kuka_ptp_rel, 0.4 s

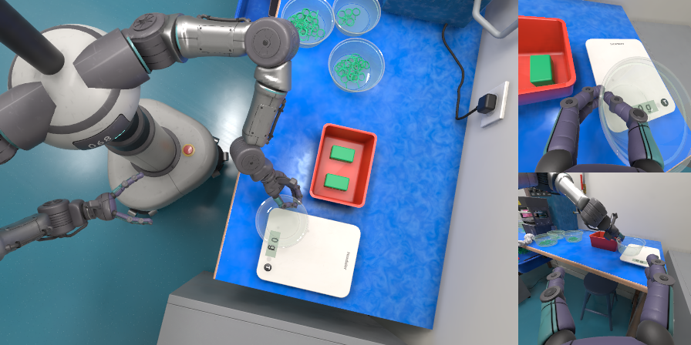R joints 130 29 21 143 -69 55 64, 260 -6 158, 33 94 -7, 94 -32 11, 83, tips 0 -50 96, 8 49 97, -8 49 97. L joints 123 51 38 117 37 58 29, 431 260 89, 75 24 -62, 42 -89 17, 0, tips 0 4 96, 8 -5 97, -8 -6 97. Torso joints 213. Camera 444 152 1056, -11 8 -99, 53 85 1

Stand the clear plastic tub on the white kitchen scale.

L: PTP_REL {A1 -9.65, A2 -11.59, A3 1.87, A4 -29.09, A5 10.09, A6 -14.13, A7 -7.78}
